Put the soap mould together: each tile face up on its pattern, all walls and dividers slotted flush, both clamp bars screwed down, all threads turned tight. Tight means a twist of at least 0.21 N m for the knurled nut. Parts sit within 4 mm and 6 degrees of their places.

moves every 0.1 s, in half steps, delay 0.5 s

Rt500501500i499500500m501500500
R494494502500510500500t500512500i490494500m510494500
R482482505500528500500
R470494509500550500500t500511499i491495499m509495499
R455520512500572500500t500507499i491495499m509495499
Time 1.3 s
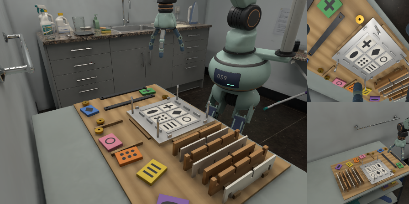C527 R508547465499600500573500432142t500418647i571541647m429541647e573436497

R447542516500584500500t500506500i490495500m510495500
R445550516500586500500t500505500i490494500m510494500
R447556516502586500500t500505500i489494500m511494500
R449558514502584500500t500507500i490494500m510494500
R447560514500584502500t500508500i491495500m509495500
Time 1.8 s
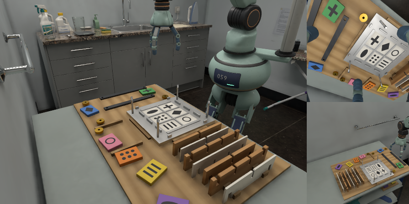C527 R503546467499600500551500414122t500431647i560534647m440534647e571437497

R447564516500586502500t500509500i496497500m504497500
R447566516500586500500t500509500i497498500m503498500
R447568516500586502500t500509500
R445572516500586502500t500502500i493496499m507496499
R445574516500586502500t500511499i480489496m520489496
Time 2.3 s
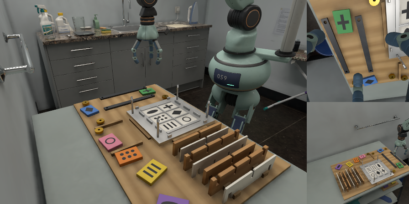C527 R488561471500600501472501404092t500441647i544526647m456526647e556447494

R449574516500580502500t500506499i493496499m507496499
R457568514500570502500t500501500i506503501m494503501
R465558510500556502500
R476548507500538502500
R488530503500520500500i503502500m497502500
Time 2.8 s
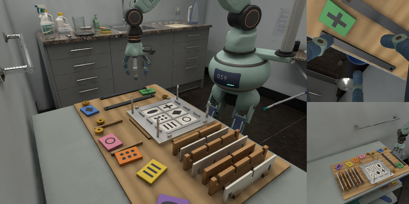C527 R473580475501600500411501455074t500452647i538522646m462522646e540462493

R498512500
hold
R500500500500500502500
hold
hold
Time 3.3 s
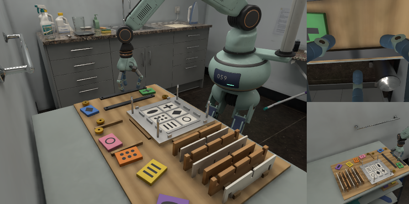C527 R464596478500600500400500506075t500454646i539522647m461522647e529478494

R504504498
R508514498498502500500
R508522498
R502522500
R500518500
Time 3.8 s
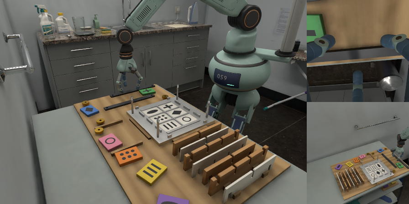C527 R463597478500600500400500508075t500454646i540523646m460523646e529479494

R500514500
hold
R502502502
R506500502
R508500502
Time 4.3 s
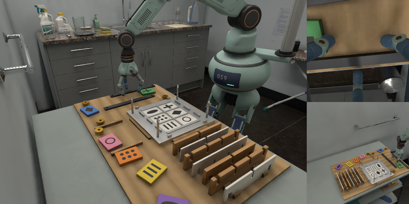C527 R465601478500600499400500509075t500454646i540523646m460523646e528481493

R510500504
R514500509
R512496507
R504494502
R498490500
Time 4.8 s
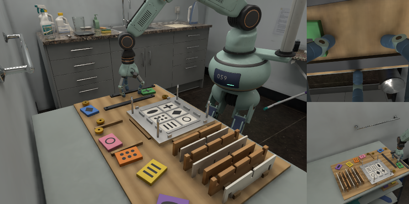C527 R465603478500600499400500509075t500454646i540523646m460523646e528481493

R498482498
R500472500
R502466500
R502474502
hold
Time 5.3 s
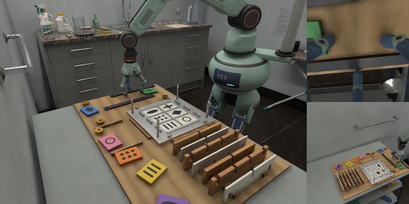C527 R468602480500600499400500508075t500454646i540523646m460523646e529479494

hold
hold
R502498500500504500500
R506484500500518500500
R510470500500536500500
